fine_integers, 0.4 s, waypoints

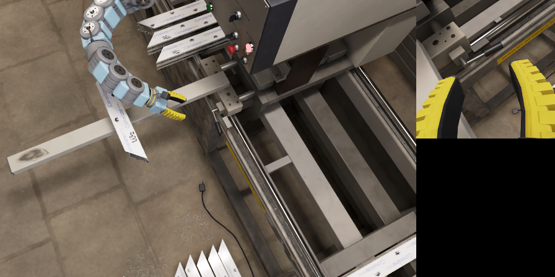R 528 -75 998, 36 72 -59, 89 -45 0, 53. Base. Camera 1108 -342 2293, -31 21 -93, 45 89 5
52765,-7523,99827,-20817,-12895,-10545,5328,0,0,0

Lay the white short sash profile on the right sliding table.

47906,-14319,102763,-23358,-9654,-11880,7009,6,-2,1
